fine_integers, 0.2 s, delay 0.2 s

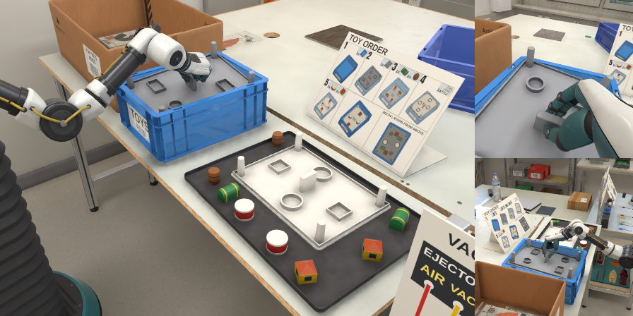R 655 -303 180, 22 48 -85, 97 -23 12, 9, tips 15 34 124, 23 58 126, 5 58 125, -10 43 56, -22 42 51. Base. Camera -147 -1239 746, 60 56 -58, 68 -74 -1
65510,-30297,17953,-21774,-17720,-7160,889,1509,3425,12384,2329,5794,12571,542,5834,12493,-1033,4278,5614,-2210,4220,5088,0,0,0

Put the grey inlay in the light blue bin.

65600,-30159,16757,-21885,-17801,-6928,0,1812,5118,11789,2183,4798,12239,571,5057,12094,-1067,4226,5597,-2172,4219,5076,2,-9,1
